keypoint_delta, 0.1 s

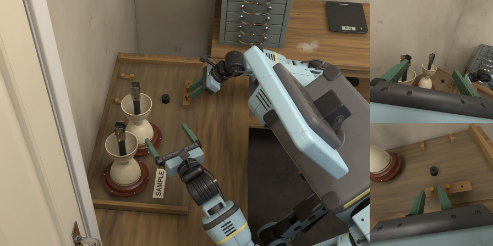R 40 1435 1400, -71 71 3, 5 0 100, 32. L -43 1200 987, -48 -3 88, 88 1 48, 110. Base. Camera 1523, 1 76 65, 100 -1 0

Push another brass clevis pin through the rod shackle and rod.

R486514501499500500499500500 B500500500
